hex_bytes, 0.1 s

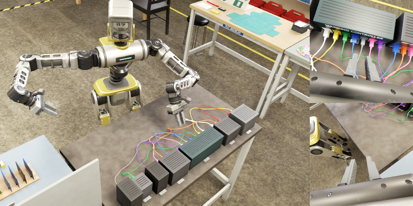R -437 1061 1126, 68 70 20, 29 0 -96, 26. L 232 1137 1174, 33 87 -37, -75 0 -66, 20. Base. Camera 1289, 5 65 76, 100 -8 0

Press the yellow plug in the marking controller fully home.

800800800800800800C3F8286DC86C800800800D1E800800800
